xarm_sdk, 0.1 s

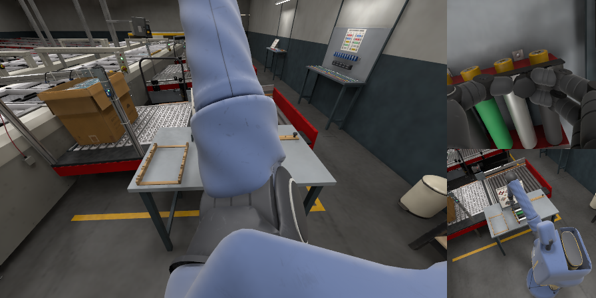R 370 -884 100, -1 0 -100, 2 -100 0, 20, tips 0 -21 157, 15 21 160, -15 22 160. Base. Head -74 37. Camera 79 -94 653, 22 -77 -60, -96 -28 0
arm.set_servo_cartesian([370.1, -883.6, 100.1, 180.0, 0.4, 1.0])
arm.set_gripper_position(110)
arm.move_thumb(0.0, -21.0, 157.4)
arm.move_index(15.2, 20.8, 159.5)
arm.move_middle(-15.2, 21.7, 159.6)
base.move(0.0, 0.0, 0.0)
head.move(-73.8, 36.7)

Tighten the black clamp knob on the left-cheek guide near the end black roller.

arm.set_servo_cartesian([369.6, -884.1, 101.2, 180.0, 0.4, -25.3])
arm.set_gripper_position(29)
arm.move_thumb(0.0, -6.3, 149.5)
arm.move_index(15.2, 7.4, 153.4)
arm.move_middle(-15.2, 6.9, 152.8)
base.move(0.0, 0.1, 0.0)
